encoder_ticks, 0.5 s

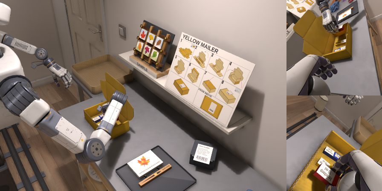R joints 30 26 -38 93 67 -79 -52, 489 -80 914, 0 -1 -100, 2 100 -1, 23, tips 15 27 124, 21 66 125, 4 64 125, -12 63 122, -27 61 109. L joints 110 86 -140 121 108 -28 -49, 389 292 988, 5 -7 -100, -47 88 -9, 50, tips 15 -14 124, 21 -79 126, 4 -79 125, -12 -80 122, -27 -82 109. Torso joints 823. Base. Camera -53 -1118 1899, 49 65 -58, 79 -61 -1
2388,2339,1614,3105,2806,1149,1454,23,15,27,124,21,66,125,4,64,125,-12,63,122,-27,61,109,3298,3032,451,3427,3280,1729,1485,50,15,-14,124,21,-79,126,4,-79,125,-12,-80,122,-27,-82,109,823,0,0,2048

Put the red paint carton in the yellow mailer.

2361,2298,1588,2983,2787,1235,1358,8,14,39,121,21,60,124,4,60,124,-13,61,121,-27,62,109,3298,3032,451,3426,3283,1729,1483,50,15,-14,124,21,-79,126,4,-80,126,-12,-80,122,-27,-82,109,823,0,0,2048
